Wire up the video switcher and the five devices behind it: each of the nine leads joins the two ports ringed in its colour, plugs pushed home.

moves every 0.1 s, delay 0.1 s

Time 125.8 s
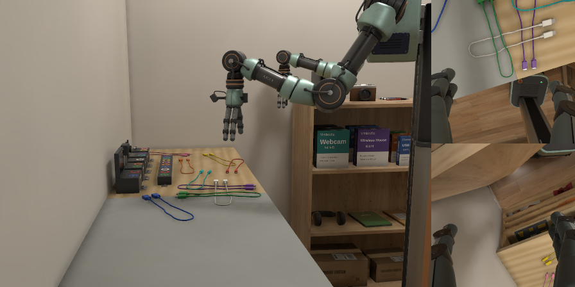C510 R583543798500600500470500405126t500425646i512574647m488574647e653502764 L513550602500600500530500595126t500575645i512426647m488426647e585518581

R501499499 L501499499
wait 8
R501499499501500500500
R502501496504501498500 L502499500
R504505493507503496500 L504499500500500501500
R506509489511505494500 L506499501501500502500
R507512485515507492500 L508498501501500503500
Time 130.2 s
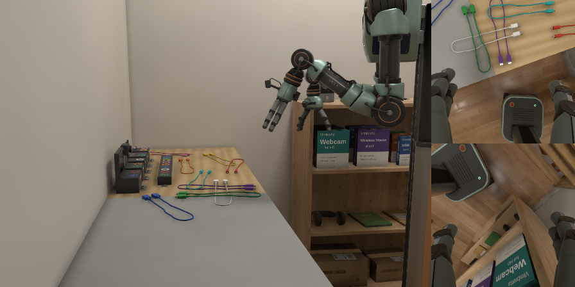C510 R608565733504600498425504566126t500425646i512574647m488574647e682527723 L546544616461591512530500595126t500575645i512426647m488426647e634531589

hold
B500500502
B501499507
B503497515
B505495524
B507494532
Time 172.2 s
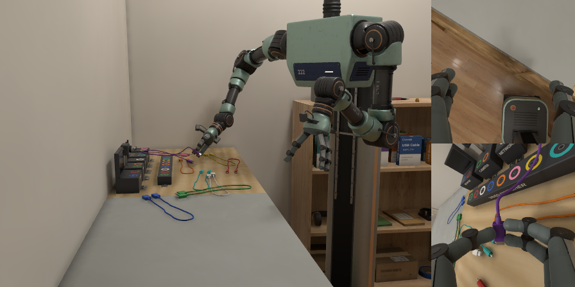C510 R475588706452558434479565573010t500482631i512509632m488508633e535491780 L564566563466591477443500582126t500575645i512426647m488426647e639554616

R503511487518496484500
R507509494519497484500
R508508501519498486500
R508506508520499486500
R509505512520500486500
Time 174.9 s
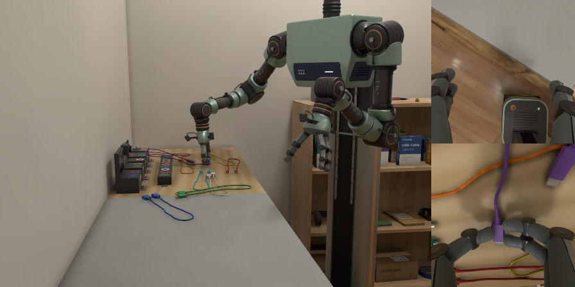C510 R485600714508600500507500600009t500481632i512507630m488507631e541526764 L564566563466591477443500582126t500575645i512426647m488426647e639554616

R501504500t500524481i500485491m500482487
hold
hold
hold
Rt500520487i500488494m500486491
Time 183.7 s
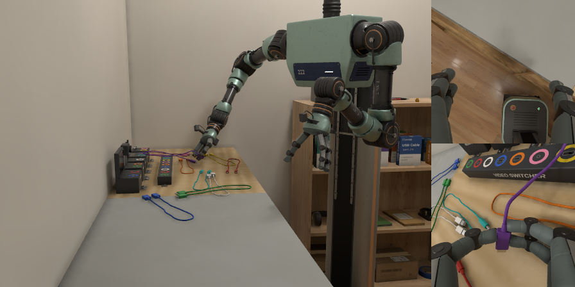C510 R478589706460558428445548569008t500486628i512510630m488512631e534490780 L564566563466591477443500582126t500575645i512426647m488426647e639554616

R501478526481497511500
R494470529482499516500
R483465528486503520500
R464467521493510525500
R448473513500517526500
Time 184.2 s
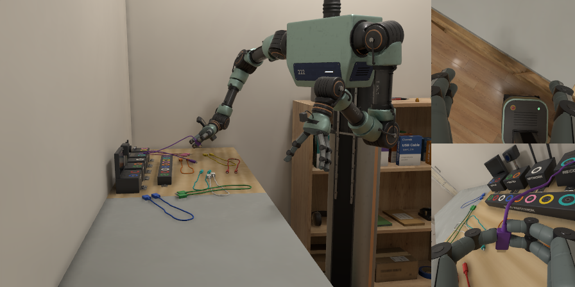C510 R470574720446524419432545558008t500486628i512510630m488512631e537490781 L564566563466591477443500582126t500575645i512426647m488426647e639553616

R441482508505522524500
R440490506509524520500
R444496503510524515500
R448499501510523511500
R451502499509521508500
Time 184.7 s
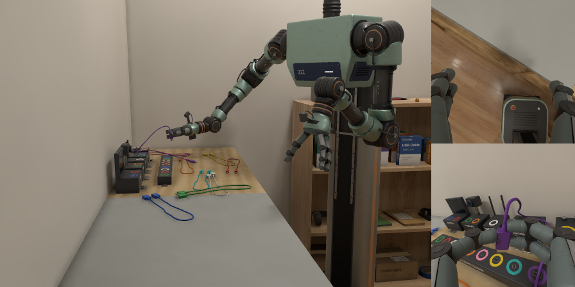C510 R439569724414509450452513587008t500486628i512510630m488512631e545511776 L564566563466591477443500582126t500575645i512426647m488426647e639554616

R455506498509519506500
R457510496509519504500
R461514495509519503500
R469515494508517502500
R480514494506513501500
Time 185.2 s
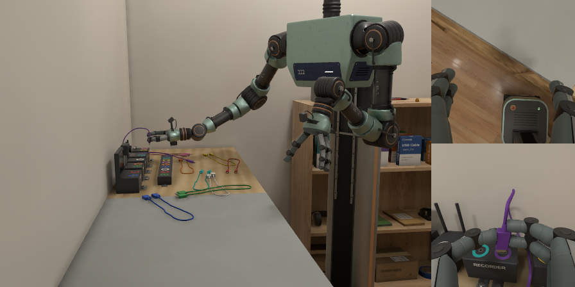C510 R417575724402507483483496598008t500486628i512510630m488512631e542534755 L564566563467591477443500582126t500575645i512426647m488426647e639554616

R488511495505510500500
R493508496504507499500
hold
R500500499
hold
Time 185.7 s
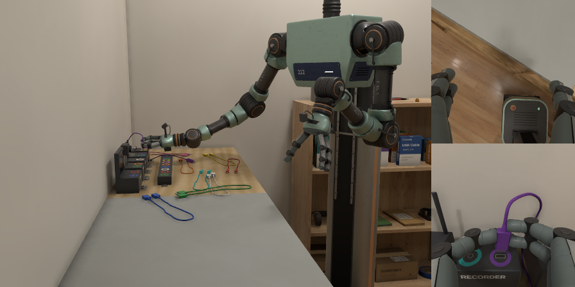C510 R413579723401508493493490599008t500486628i512511630m488512631e539538747 L564566563466591477443500582126t500575645i512426647m488426647e639553616

hold
hold
hold
hold
hold
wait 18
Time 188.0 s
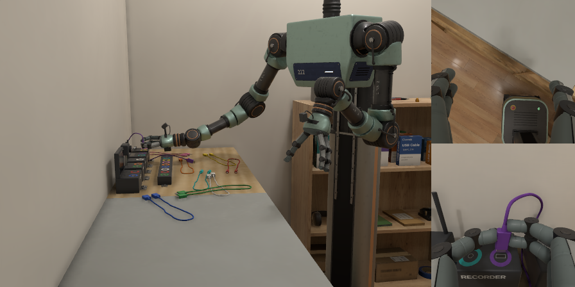C510 R413579723401508493493490599008t500486628i512511630m488512631e539538747 L564566563466591477443500582126t500575645i512426647m488426647e639553616

hold
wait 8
R500500499502502499500
R500502499504503498500
R499504498505503498500
R500505498505503498500
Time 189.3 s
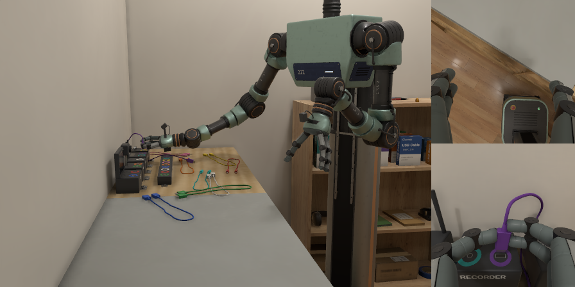C510 R412580723401510496495487599008t500486628i512511630m488512631e539539745 L564566563466591477443500582126t500575645i512426647m488426647e639553616

R500504499503502498500
R501502500
R500501500
R500502500
R500502500
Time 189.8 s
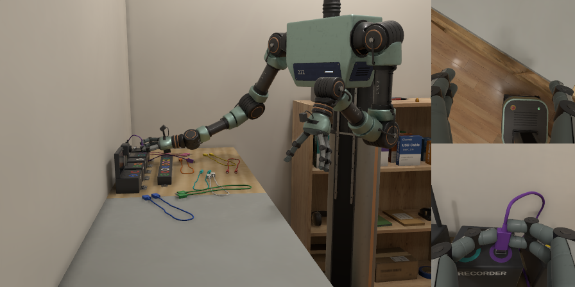C510 R412582722401512499497483599008t500486628i512511630m488512631e538540743 L564566563466591477443500582126t500575645i512426647m488426647e639553616

R502502500
R502502500
hold
hold
hold
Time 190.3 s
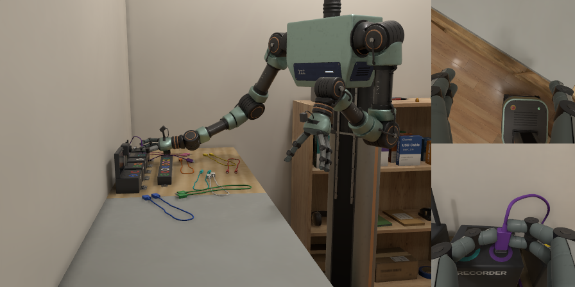C510 R412583723401512499497483599008t500486628i512511630m488512631e538540742 L564566563466591477443500582126t500575645i512426647m488426647e639553616

hold
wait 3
R501500500
R502500501
R502501501500499500500
hold
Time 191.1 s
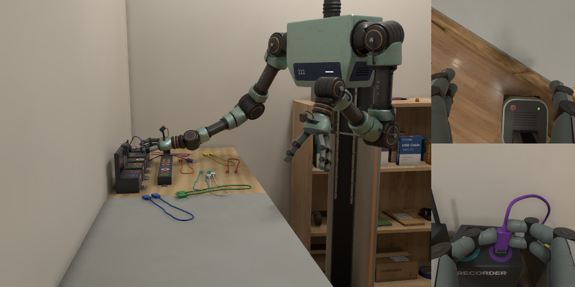C510 R412583723401512498496483599008t500486628i512511630m488512631e538540743 L564566563466591477443500582126t500575645i512426647m488426647e639554616

R501501501
R501502501
R502502500
R502502500
hold
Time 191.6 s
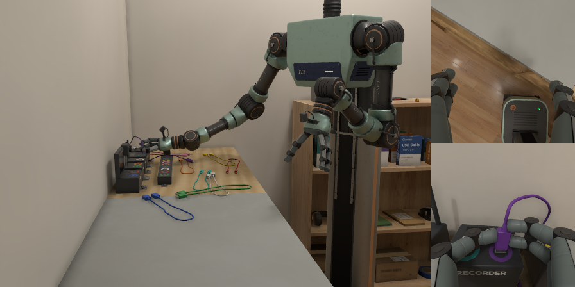C510 R412583723401512498496483598008t500486628i512511630m488512631e538540743 L564566563466591477443500582126t500575645i512426647m488426647e639553616

hold
hold
R502504500501500501500
R502505500
R502506500501500501500
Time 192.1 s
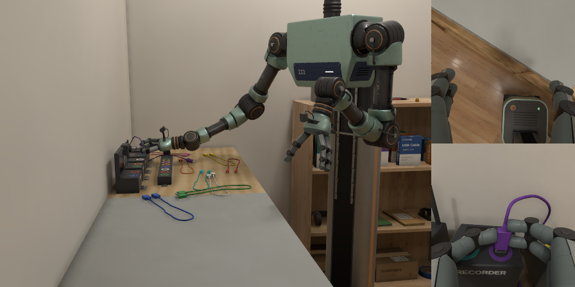C510 R412583722401511498496482598008t500486628i512511630m488512631e538540742 L564566563466591477443500582126t500575645i512426647m488426647e639553616

R502507500501500501500
R502508500
R502509500501500500500
R502511500
R501510500
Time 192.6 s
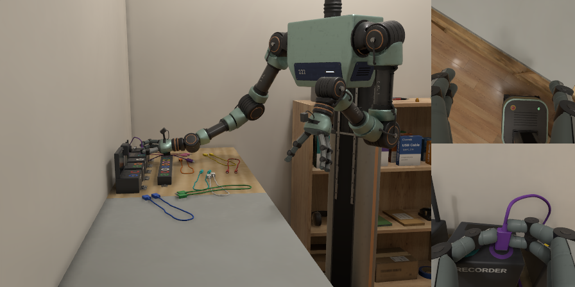C510 R412584722400509498497480598008t500487628i512511630m488512631e537541740 L564566563466591477443500582126t500575645i512426647m488426647e639553616

hold
hold
hold
R501503500
R501499500
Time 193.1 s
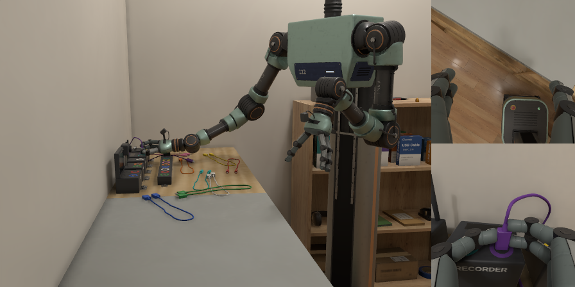C510 R412584722400509498497480598008t500487628i512511630m488512631e537541740 L564566563466591477443500582126t500575645i512426647m488426647e639554616

R501497500
R501496500
hold
hold
R501497500i500483490
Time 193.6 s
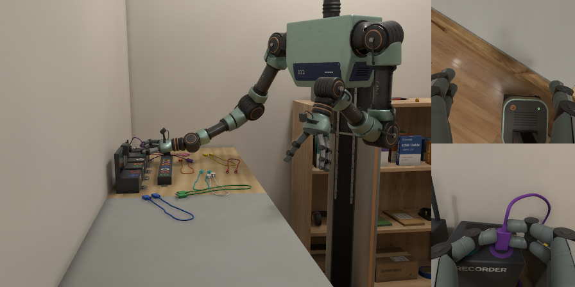C510 R412584722401510498496480598008t500486628i512511630m488512631e538541741 L564566563466591477443500582126t500575645i512426647m488426647e639554616

R501498500t500513492i500489493m500487492
Rt500501499i500501498m500499498
R503498499t500493502i500509500m500508500
R506497499t500491503i500510501m500509500
R510497500t500491502i500510501m500509500
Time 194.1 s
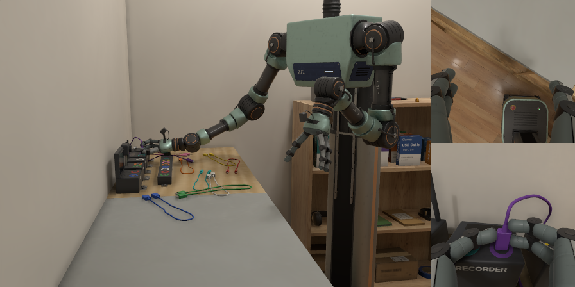C510 R412584722400510498496480598020t500481629i512517630m488518631e539541742 L564566563466591477443500582126t500575645i512426647m488426647e639553616

R516494501t500496500i500504500m500504500
R520491501t500500499i500501500m500501500
R516492502499496498500
R509494503499491495500
R505493504499487491500
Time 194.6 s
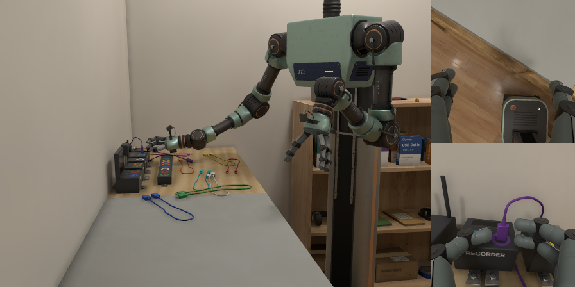C510 R419581723401513492490481598027t500478629i512521631m488521631e544537751 L564566563466591477443500582126t500575645i512426647m488426647e639553616

R505491503498484488500
R507489502499480483500
R508488500500480481500
R507490499500485484500
R505494498500492490500
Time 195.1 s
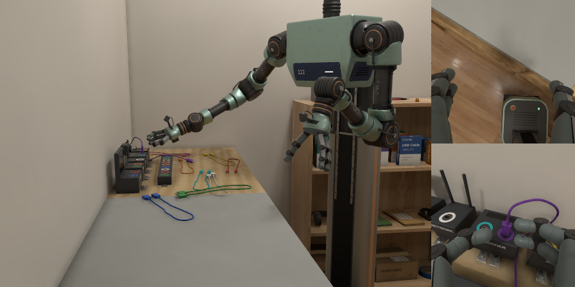C510 R423577723415539464457490590026t500478629i512521631m488521631e538517769 L564566563466591477443500582126t500575645i512426647m488426647e639553616

R504495497500495494500
R503495497500495494500
R503496499501496493500
R503496501501497493500
R503496500501497494500
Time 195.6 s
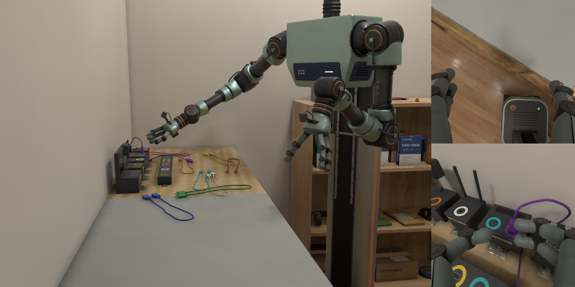C510 R424576722424549457449496586026t500478629i512521631m488521631e534510772 L564566563466591477443500582126t500575645i512426647m488426647e639554616

R503496499501497494500
R504496499501496493500
R509493499501493484500
R515490499502491474500
R521488501502492469500
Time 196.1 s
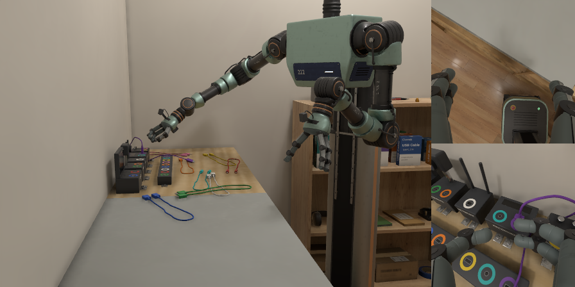C510 R428574722443567451441508580026t500478629i512521631m488521631e528499774 L564566563466591477443500582126t500575645i512426647m488426647e639553616

R525490503501494468500
R531493505501498468500
R537495507502501466500
R541498510507505467500
R543502510511508469500
